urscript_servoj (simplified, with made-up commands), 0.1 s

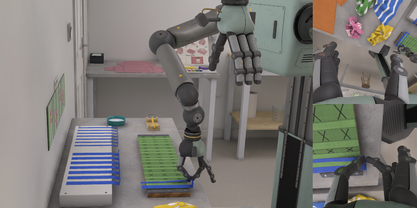R joints 74 10 -118 96 -60 -19 12, 386 -18 40, 0 1 -100, -95 31 0, 0, tips 0 -7 144, 23 83 143, 0 9 146, -23 79 145. L joints -31 144 27 82 -79 46 -156, 548 425 527, 0 0 -100, 0 -100 0, 126, tips 0 76 145, 23 -74 147, 0 -74 147, -23 -74 147. Torso joints 866. Base. Camera 1093 1246 720, -39 -88 -27, -92 40 3
right: servoj([1.2844, 0.1765, -2.0599, 1.6678, -1.0442, -0.3342, 0.2165])
right: rq_move(255)
right: set_thumb([0.000, -0.007, 0.144])
right: set_index([0.023, 0.083, 0.143])
right: set_middle([0.000, 0.009, 0.146])
right: set_ring([-0.023, 0.079, 0.145])
left: servoj([-0.5451, 2.5085, 0.4666, 1.4307, -1.3704, 0.7965, -2.7163])
left: rq_move(0)
left: set_thumb([0.000, 0.076, 0.145])
left: set_index([0.023, -0.074, 0.147])
left: set_middle([0.000, -0.074, 0.147])
left: set_ring([-0.023, -0.074, 0.147])
set_torso([0.866])
set_base([0.000, 0.000, 0.0000])

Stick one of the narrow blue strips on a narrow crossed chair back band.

right: servoj([1.2827, 0.1757, -2.0606, 1.6617, -1.0415, -0.3328, 0.2113])
right: rq_move(254)
right: set_thumb([0.000, -0.008, 0.143])
right: set_index([0.023, 0.084, 0.143])
right: set_middle([0.000, 0.010, 0.145])
right: set_ring([-0.023, 0.080, 0.144])
set_base([0.000, 0.000, 0.0004])
